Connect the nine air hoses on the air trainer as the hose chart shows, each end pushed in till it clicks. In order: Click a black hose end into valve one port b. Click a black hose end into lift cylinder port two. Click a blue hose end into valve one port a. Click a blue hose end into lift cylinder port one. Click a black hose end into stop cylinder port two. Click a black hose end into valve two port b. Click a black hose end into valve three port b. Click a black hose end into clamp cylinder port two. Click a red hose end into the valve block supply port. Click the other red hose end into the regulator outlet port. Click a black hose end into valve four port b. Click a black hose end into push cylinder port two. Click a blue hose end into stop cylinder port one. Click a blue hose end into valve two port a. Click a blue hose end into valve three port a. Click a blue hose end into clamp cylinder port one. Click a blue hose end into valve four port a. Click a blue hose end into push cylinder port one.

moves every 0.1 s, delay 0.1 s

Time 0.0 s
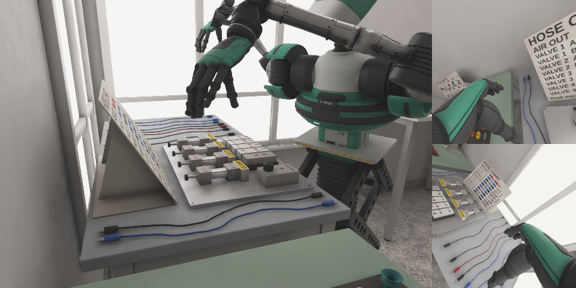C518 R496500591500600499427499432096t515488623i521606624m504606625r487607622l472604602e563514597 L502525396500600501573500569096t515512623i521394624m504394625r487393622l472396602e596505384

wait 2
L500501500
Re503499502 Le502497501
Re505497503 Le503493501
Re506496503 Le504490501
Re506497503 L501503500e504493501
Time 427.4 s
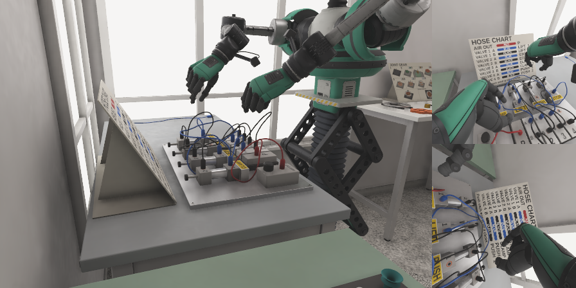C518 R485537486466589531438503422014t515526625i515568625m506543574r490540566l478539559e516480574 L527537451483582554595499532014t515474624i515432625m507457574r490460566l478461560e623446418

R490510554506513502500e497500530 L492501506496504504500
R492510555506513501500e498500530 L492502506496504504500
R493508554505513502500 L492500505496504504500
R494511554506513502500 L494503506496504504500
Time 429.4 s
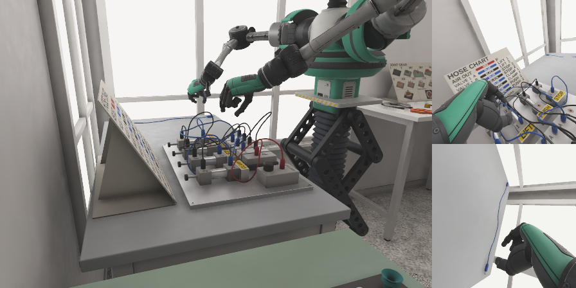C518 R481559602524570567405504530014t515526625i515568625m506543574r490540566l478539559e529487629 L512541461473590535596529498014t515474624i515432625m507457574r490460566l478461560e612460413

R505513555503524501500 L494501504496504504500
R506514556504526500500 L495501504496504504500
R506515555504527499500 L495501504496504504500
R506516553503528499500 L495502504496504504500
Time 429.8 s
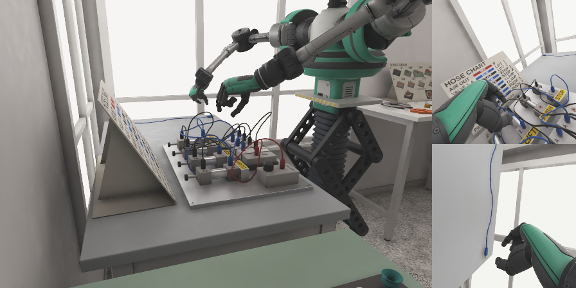C518 R485565625547567557422502563014t515526625i515568625m506543574r490540566l478539559e533489634 L509541463470590532594534491014t515474624i515432625m507457574r490460566l478461560e610463412

R507516550503529500500 L495501504496505504500
R508516544503528499500 L496500503496505504500
R507516536502525499500 L497500502496504504500
R505514523501516499500 L499501502496503504500
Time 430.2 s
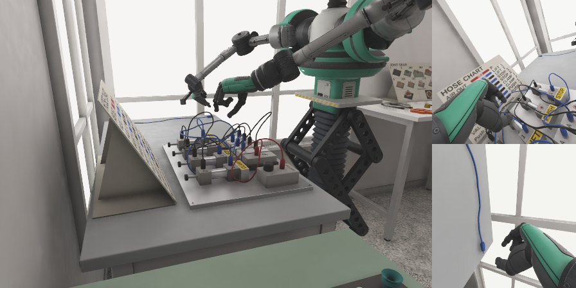C518 R488572642567565536453500588014t515526625i515568625m506543574r490540566l478539559e532494633 L507542464467590528591539483014t515474624i515432625m507457574r490460566l478461560e609465411

R503511512 L500500501497503503500
R501507504
R501504501 L500500500
hold
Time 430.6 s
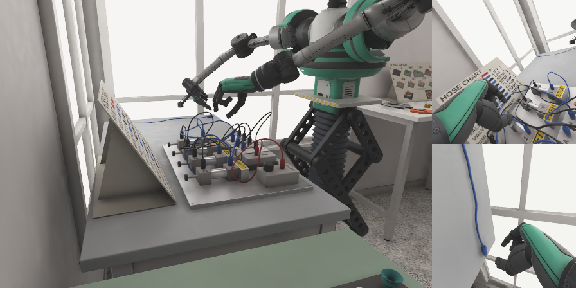C518 R489575645570564532458500591014t515526625i515568625m506543574r490540566l478539559e532496632 L507542464465590527589540479014t515474624i515432625m507457574r490460566l478461560e609467411

R500500500
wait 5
R500500500500501500500
hold
R501500499
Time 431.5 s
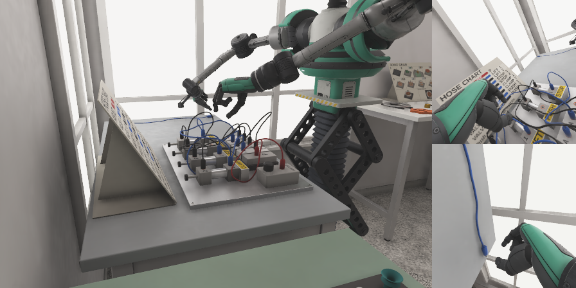C518 R489575645570564532458500591014t515526625i515568625m506543574r490540566l478539559e532496631 L507542464465590527589540479014t515474624i515432625m507457574r490460566l478461560e609467411

hold
hold
R500504500500502500500
R501509499500505500500
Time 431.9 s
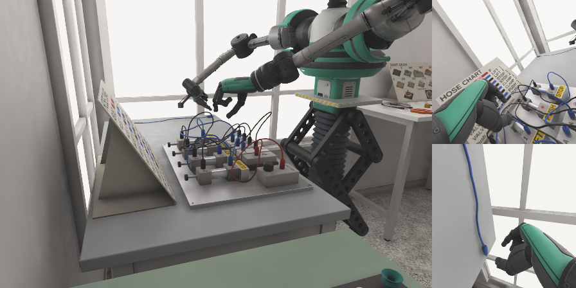C518 R489576645570564532459499591014t515526625i515568625m506543574r490540566l478539559e531496631 L507542464465590527589540479014t515474624i515432625m507457574r490460566l478461560e609467411

R501516497500507500500
R501519497500508500500
R501519498500506500500
R500516499
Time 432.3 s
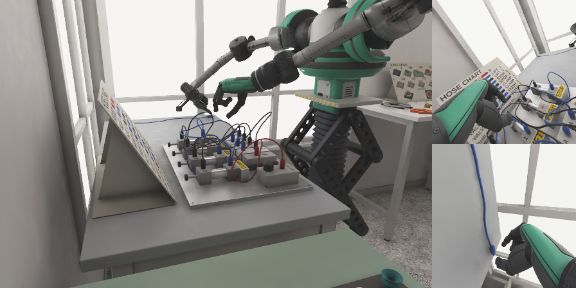C518 R490582644573564525468499595014t515526625i515568625m506543574r490540566l478539559e529501626 L507542464465590527589540479014t515474624i515432625m507457574r490460566l478461560e609467411

R500512499
R500509500
R500505500
hold
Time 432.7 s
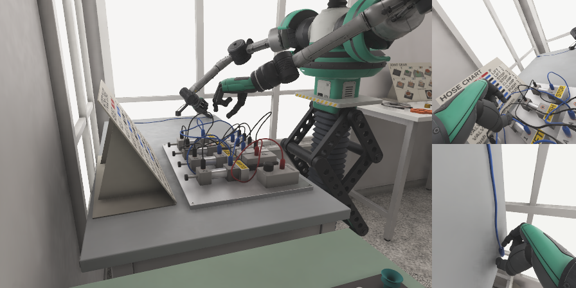C518 R490586644573564524469499595014t513526624i515568625m506543574r490540566l478539559e528503623 L507542464465590527589541479014t515474624i515432625m507457574r490460566l478461560e609467411

hold
Rt503499500i501499500
Rt503503500i501497500
R501505501t502505500i500496500
hold
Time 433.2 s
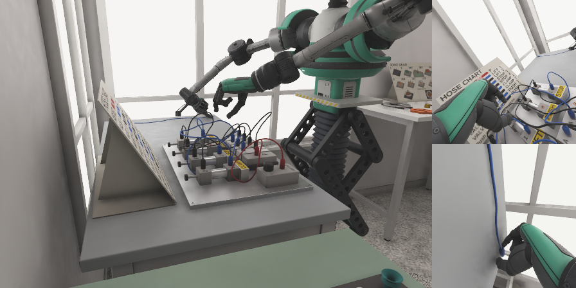C518 R490586644573564524469499595013t513527624i515568625m506543574r490540566l478539559e528503623 L507542464465590527589541479014t515474624i515432625m507457574r490460566l478461560e609467411

Rt502505500i501495500
R501506501499500500500t502505500i501494500
Rt502505500
R501506500t502505500i501493500
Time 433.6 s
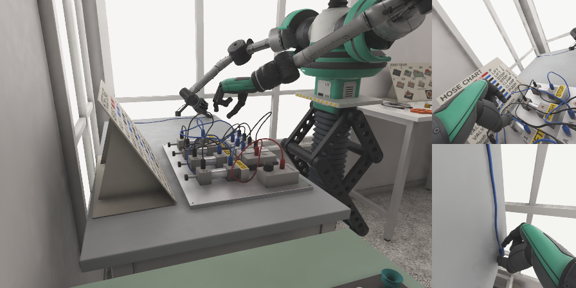C518 R490586644573564525469498595007t513532625i515566626m506543574r490540566l478539559e528504623 L507542464465590527589541479014t515474624i515432625m507457574r490460566l478461560e609467411

Rt502505500i501492500
Rt501505500i501491499
Rt502505500i502489499
Rt501506500i502488499
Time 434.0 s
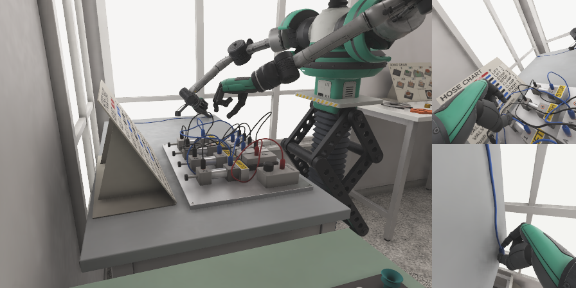C518 R489586644573564525469498595002t514537625i515564627m506543574r490540566l478539559e528504623 L507542464465590527589541479014t515474624i515432625m507457574r490460566l478461560e609467411

Rt501502499i502487498
Rt502505498i502488496
Rt502510496i503484494m500500497r500501498l501501498
R502505499t503515495i504479492r500500497
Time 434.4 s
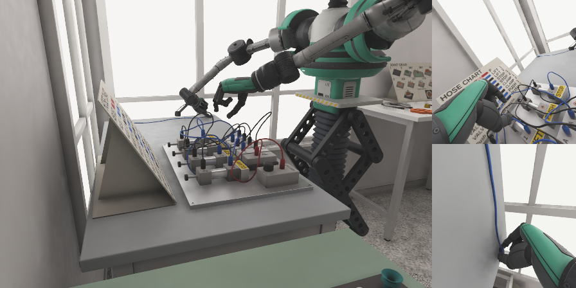C518 R489586644573564525469497595000t514539624i515563627m506544574r490540565l479539559e528504623 L507542464465590527589541479014t515474624i515432625m507457574r490460566l478461560e609467411

R500499497t502517494i504476491m500500497r500500497l501500497
R498491493497499500500i504475491m500500497r500500497l500500498
R496480484493496501500i504477492m500500497r500500497l500500498
R497472473487493502500t502513496i503483495m500500497r500500497l500500498
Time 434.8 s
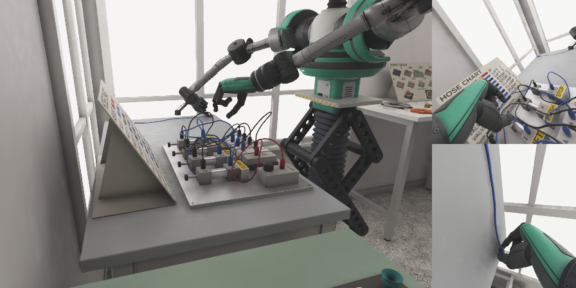C518 R488583641572565524467502594000t514538625i515561627m507544569r490540561l479540555e528500626 L507542464466590527589540479014t515474624i515432625m507457574r490460566l478461560e609467411

R502472461481490503500t502511496i503486496m500500497r500500497l500501498
R506476454477487504500t502514495i503484495m500500497l500501498
R508481450476486505500t502517494i502482494m500500497r500501497l500501498e518481523
R509484449477486506500t502518493i502481493m500500497l500501498
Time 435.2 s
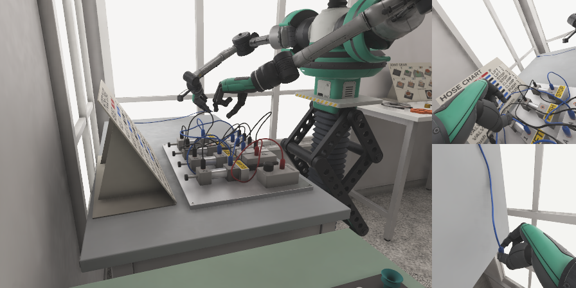C518 R490573623564575515450526583000t514538625i516561627m507544566r490540558l478541553e535492636 L507542464466590527589540479014t515474624i515432625m507457574r490460566l478461560e609467411

R510486448477487507500t503520492i503479492
R511488448477487507500m500501498r500501499l500501499
R512488447478487508500t503518493
R512489447478486509500r499502499
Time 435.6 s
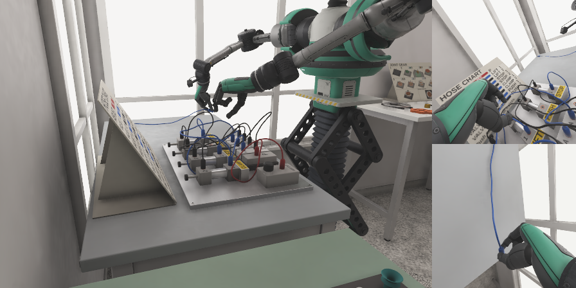C518 R494568600553584502432542560000t515538624i515560627m507545563r490542556l478542551e541488642 L507542464465590527589540479014t515474624i515432625m507457574r490460566l478461560e609467411

R512490448478486509500
R512490448479486509500
R512490447479486509500
R512491447479486509500
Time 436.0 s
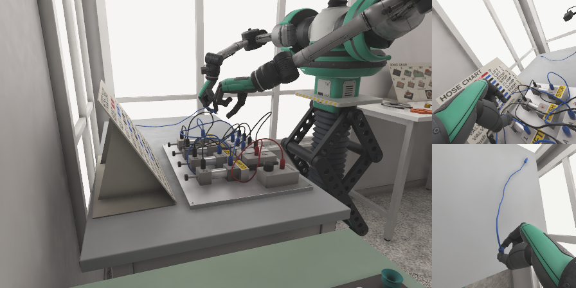C518 R498564578543589486417545531000t515537625i515560627m507545563r490543556l478542551e545488645 L507542464465590527589540479014t515474624i515432625m507457574r490460566l478461560e609467411

R512491448480486510500
R512491448480486510500
R512491447480485510500e496501497
R512492447480485511500e493501494
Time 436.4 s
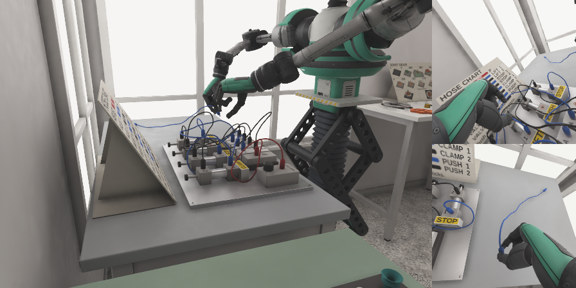C518 R503560556535588469407537501000t515537625i515560627m507545563r490543556l478542551e545489645 L507542464465590527589541479014t515474624i515432625m507457574r490460566l478461560e609467411

R511492447481484511500
R511493447481484511500 L500499500
R511496446480484511500
R510498447480484511500
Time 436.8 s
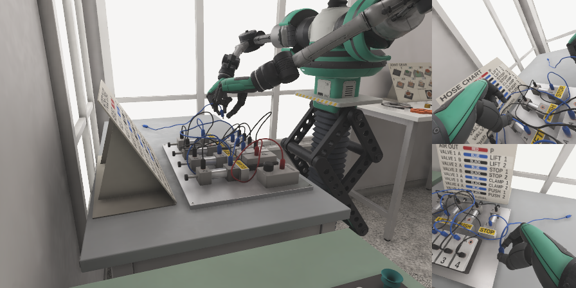C518 R507557533530583454406519472000t515537625i515560627m507545563r490543556l478542551e540491641 L507542464465590527589540479014t515474624i515432625m507457574r490460566l478461560e609467411

R508504451483485510500
R507510457486487508500
R506515469491492505500
R504517480
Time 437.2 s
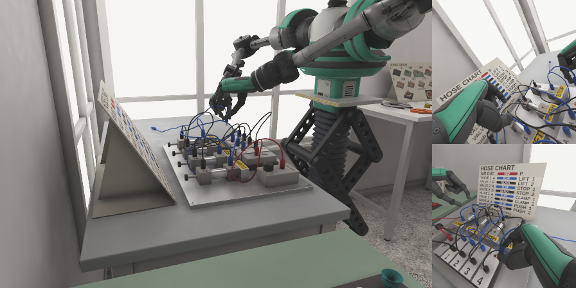C518 R510560515531577444412501453000t515537625i515560627m507545563r490543556l478542551e534499633 L507542464465590527589540479014t515474624i515432625m507457574r490460566l478461560e609467411

R502515489i504478492
R501512494t502516494i504481493
R501508498t501511497i502486496m500500499
R500504499t501509497i501488496
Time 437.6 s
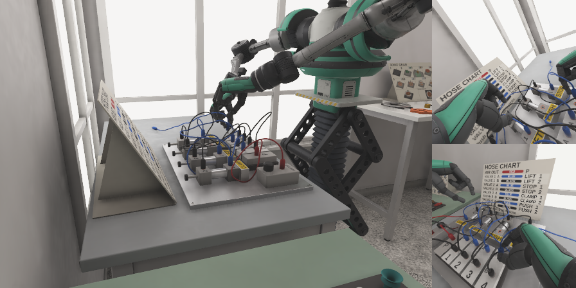C518 R511566512530577444412500453000t515537625i517560627m507545563r490543556l478542551e533503630 L507542464465590527589540479014t515474624i515432625m507457574r490460566l478461560e609467411

Rm500500501
Rm500500501
hold
hold
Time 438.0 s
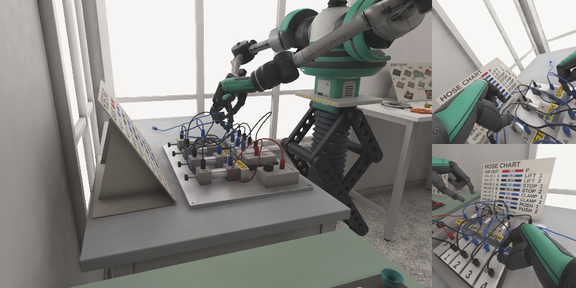C518 R511566512530577443412500453001t515536625i516560626m507545563r490543556l478542551e533504630 L507542464465590527589540479014t515474624i515432625m507457574r490460566l478461560e609467411

hold
hold
hold
R500499499502500501500
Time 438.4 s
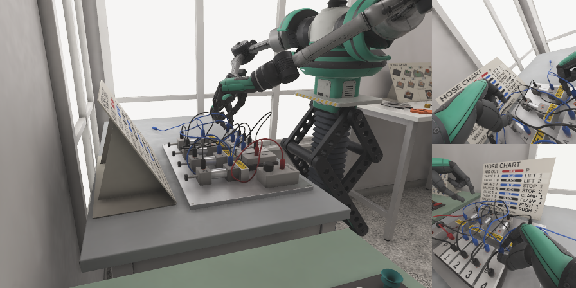C518 R511566512530577443412500453001t515536625i516560626m507545563r490543556l478542551e533504630 L507542464465590527589540479014t515474624i515432625m507457574r490460566l478461560e609467411

R500499499504500501500e495495496
R501503499e496497497
R501506499e498501497
R501505498
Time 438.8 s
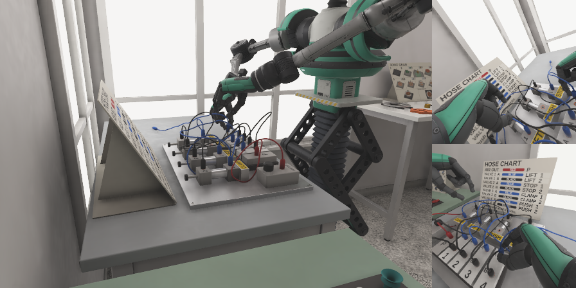C518 R511567512530579446412501453001t515536625i516560626m507545563r490543556l478542551e531503628 L507542464465590527589540479014t515474624i515432625m507457574r490460566l478461560e609467411

R500501497
R501500497
hold
hold
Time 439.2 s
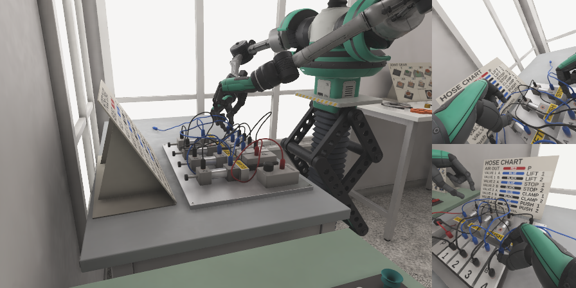C518 R511568511530579446412501453001t515536625i516560626m507545563r490543556l478542551e531504627 L507542464465590527589540479014t515474624i515432625m507457574r490460566l478461560e609467411

R500499500
hold
hold
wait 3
R500502500
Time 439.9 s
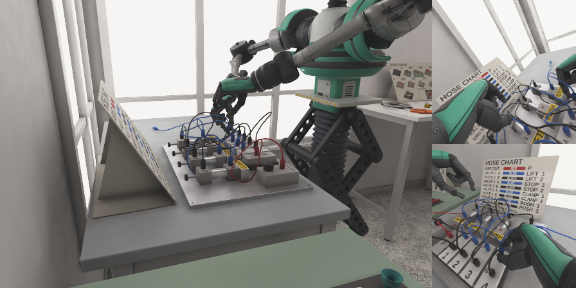C518 R511568511530579446412501453001t515536625i516560626m507545563r490543556l478542551e531504627 L507542464465590527589540479014t515474624i515432625m507457574r490460566l478461560e609467411

R500504500
R500504500
R500502500
R500502500
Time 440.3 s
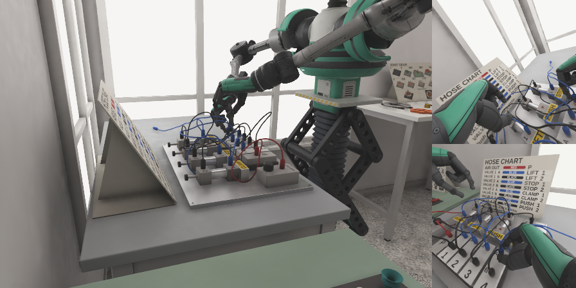C518 R511569511530579446412501453001t515536625i516560626m507545563r490543556l478542551e531504627 L507542464465590527589540479014t515474624i515432625m507457574r490460566l478461560e609467411

hold
hold
R500501500
hold
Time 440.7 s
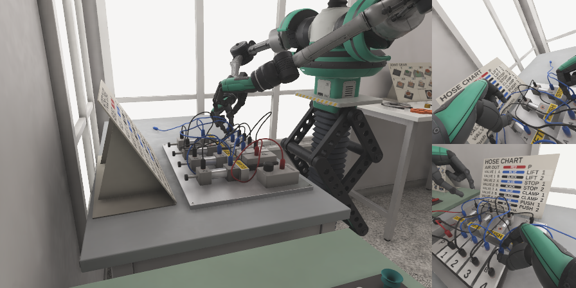C518 R511569511530579446412501453001t515536625i516560626m507545563r490543556l478542551e531505627 L507542464465590527589540479014t515474624i515432625m507457574r490460566l478461560e609467411

hold
Rt501513497i502486496
Rt501514496i502485495
Rt501516495i502483494
Rt502518494i503481493
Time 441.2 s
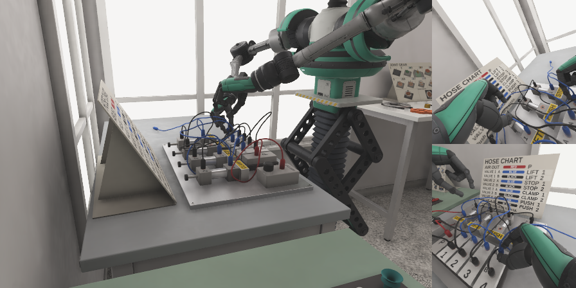C518 R511569511530579446412501453001t515536625i516560627m507545563r490543556l478542551e531505627 L507542464465590527589540479014t515474624i515432625m507457574r490460566l478461560e609467411

Rt502522492i504477491
R501501500t503529488i505471487
R501502500t503529487i504470486
Ri504470486m500500499
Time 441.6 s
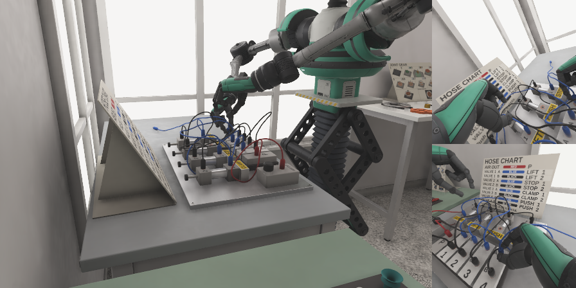C518 R511570511530579446412501453000t515537625i517559627m507545563r490543556l478542551e531505627 L507542464465590527589540479014t515474624i515432625m507457574r490460566l478461560e609467411

R500502500
R500503500
R500504500
hold
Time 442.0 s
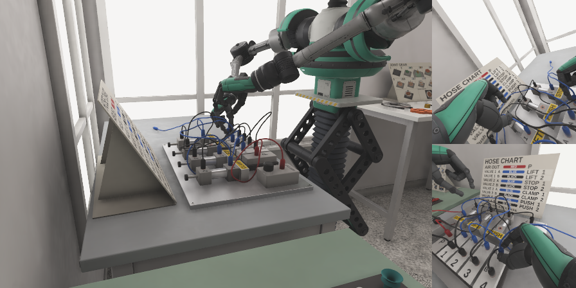C518 R511570511530579446412501453000t515537625i517559627m507545562r490543556l478542551e531505627 L507542464465590527589540479014t515474624i515432625m507457574r490460566l478461560e609467411

R500504500
R500506500
R500507500
hold
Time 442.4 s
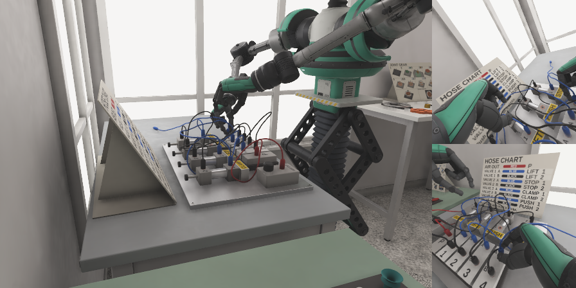C518 R511571511530579446412501453000t515537625i517559627m507545562r490543556l478542551e531506627 L507542464465590527589540479014t515474624i515432625m507457574r490460566l478461560e609467411

hold
R501504501
R501504501501500500500
hold
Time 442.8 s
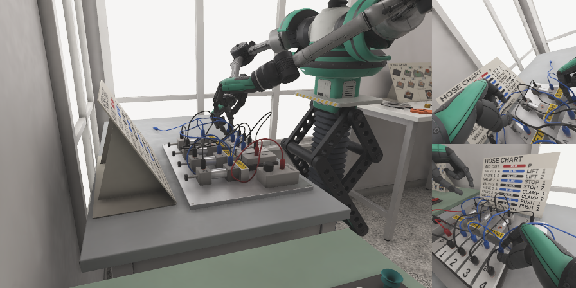C518 R511571511529579446412501453000t515537625i517559627m507545562r490543556l478542551e531506627 L507542464465590527589540479014t515474624i515432625m507457574r490460566l478461560e609467411

hold
R501506501t503530486i505468484
R501509501
R501511502t503531486i505467484
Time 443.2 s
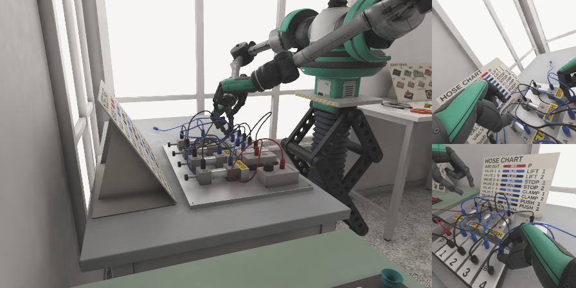C518 R511571511529579446412500453000t515537625i517559626m507545562r490543556l478542551e531506627 L507542464465590527589541479014t515474624i515432625m507457574r490460566l478461560e609467411

R501512502
R501513502
R501513502
R501511502
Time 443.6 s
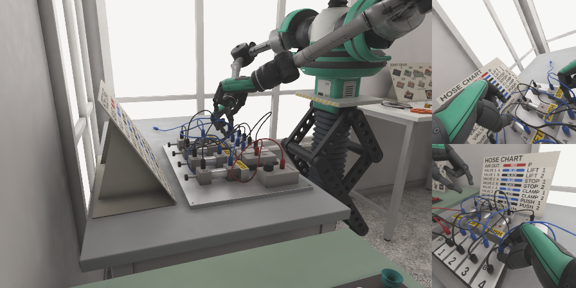C518 R511573511529579445412500453000t516538625i517560627m507545562r490543556l478542551e532507627 L507542464465590527589541479014t515474624i515432625m507457574r490460566l478461560e609467411

R501511503
hold
hold
R501511502
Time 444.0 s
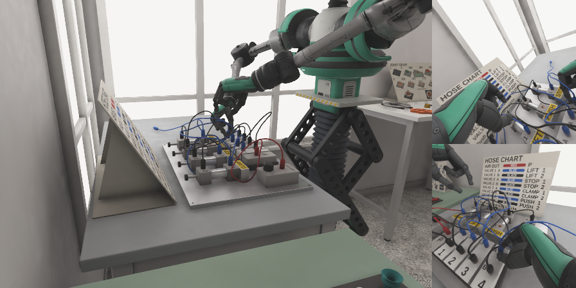C518 R511573511529578445412500453000t516538625i517560627m507545562r490543556l478542551e532507627 L507542464465590527589541479014t515474624i515432625m507457574r490460566l478461560e609467411

hold
hold
R501507502
R501503501
R501500501
